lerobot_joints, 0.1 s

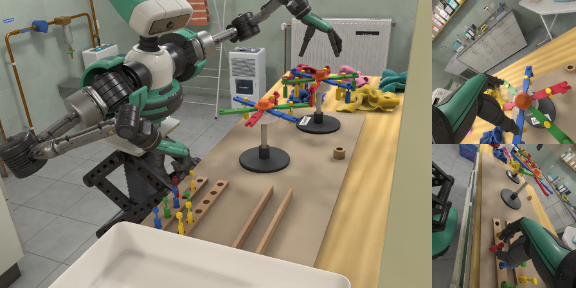R joints 138 119 -113 133 109 -82 -41, 322 -332 84, 0 1 -100, 50 86 0, 22, tips 15 29 125, 24 65 125, 7 65 125, -9 40 66, -21 39 60. L joints 117 59 -76 100 75 -92 48, 562 274 266, 0 -1 -100, -98 -18 0, 96, tips 15 12 123, 21 -106 124, 4 -106 125, -13 -107 122, -28 -104 102. Torso joints 192. Base. Camera 851 -1135 640, -40 80 -44, 91 42 -7
{"right_j1.pos": 138.5, "right_j2.pos": 119.4, "right_j3.pos": -113.4, "right_j4.pos": 132.8, "right_j5.pos": 108.9, "right_j6.pos": -81.5, "right_j7.pos": -41.0, "right_grip.pos": 22, "right_thumb_x.pos": 14.7, "right_thumb_y.pos": 28.6, "right_thumb_z.pos": 124.6, "right_index_x.pos": 23.5, "right_index_y.pos": 65.1, "right_index_z.pos": 125.5, "right_middle_x.pos": 6.8, "right_middle_y.pos": 65.2, "right_middle_z.pos": 125.1, "right_ring_x.pos": -9.4, "right_ring_y.pos": 39.9, "right_ring_z.pos": 65.6, "right_little_x.pos": -21.1, "right_little_y.pos": 38.8, "right_little_z.pos": 59.5, "left_j1.pos": 117.0, "left_j2.pos": 59.2, "left_j3.pos": -75.7, "left_j4.pos": 99.8, "left_j5.pos": 74.7, "left_j6.pos": -92.0, "left_j7.pos": 47.8, "left_grip.pos": 100, "left_thumb_x.pos": 15.1, "left_thumb_y.pos": 12.0, "left_thumb_z.pos": 123.1, "left_index_x.pos": 21.1, "left_index_y.pos": -105.7, "left_index_z.pos": 124.2, "left_middle_x.pos": 4.0, "left_middle_y.pos": -106.2, "left_middle_z.pos": 125.3, "left_ring_x.pos": -12.5, "left_ring_y.pos": -106.9, "left_ring_z.pos": 121.5, "left_little_x.pos": -28.1, "left_little_y.pos": -104.4, "left_little_z.pos": 102.2, "t1.pos": 192.5, "forward.pos": 0.0, "left.pos": 0.0, "turn_left.pos": 0.0}

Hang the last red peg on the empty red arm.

{"right_j1.pos": 138.4, "right_j2.pos": 119.4, "right_j3.pos": -113.4, "right_j4.pos": 132.9, "right_j5.pos": 108.9, "right_j6.pos": -81.4, "right_j7.pos": -41.0, "right_grip.pos": 18, "right_thumb_x.pos": 14.7, "right_thumb_y.pos": 32.6, "right_thumb_z.pos": 124.6, "right_index_x.pos": 23.5, "right_index_y.pos": 62.2, "right_index_z.pos": 125.5, "right_middle_x.pos": 5.8, "right_middle_y.pos": 63.2, "right_middle_z.pos": 125.1, "right_ring_x.pos": -9.5, "right_ring_y.pos": 39.9, "right_ring_z.pos": 65.6, "right_little_x.pos": -20.9, "right_little_y.pos": 38.8, "right_little_z.pos": 59.7, "left_j1.pos": 117.0, "left_j2.pos": 59.2, "left_j3.pos": -75.7, "left_j4.pos": 99.8, "left_j5.pos": 74.7, "left_j6.pos": -92.0, "left_j7.pos": 47.8, "left_grip.pos": 100, "left_thumb_x.pos": 15.1, "left_thumb_y.pos": 12.0, "left_thumb_z.pos": 123.1, "left_index_x.pos": 21.1, "left_index_y.pos": -105.7, "left_index_z.pos": 124.2, "left_middle_x.pos": 4.0, "left_middle_y.pos": -106.2, "left_middle_z.pos": 125.3, "left_ring_x.pos": -12.5, "left_ring_y.pos": -106.9, "left_ring_z.pos": 121.5, "left_little_x.pos": -28.1, "left_little_y.pos": -104.4, "left_little_z.pos": 102.2, "t1.pos": 192.5, "forward.pos": 0.1, "left.pos": 0.1, "turn_left.pos": 0.0}
